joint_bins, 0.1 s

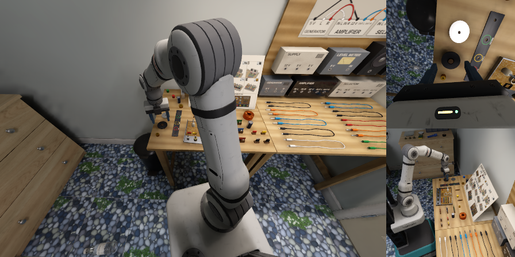R joints -22 19 108 0 54 22, 506 184 51, -1 0 -100, 0 -100 0, 68. Torso joints 305. Base. Head -14 50. Camera -2 132 552, 62 -15 -77, -24 -97 0

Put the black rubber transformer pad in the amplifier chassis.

128 128 128 128 128 128 158 128 128 128 128 128 128
